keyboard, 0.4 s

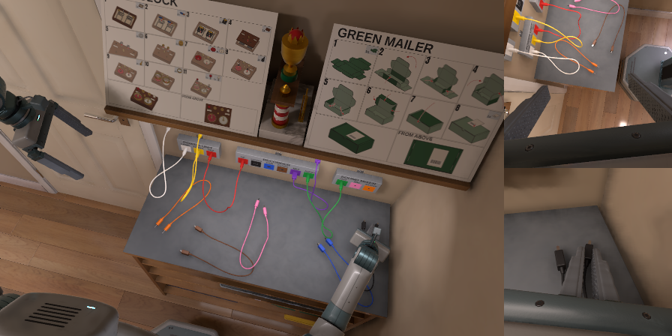R 532 1268 513, 45 60 66, 82 0 -57, 12. L -419 796 524, 43 90 3, 8 0 -100, 128. Base. Camera 1285, 4 85 52, 100 -4 0

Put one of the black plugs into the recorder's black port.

R> a6 r28 s10 x12
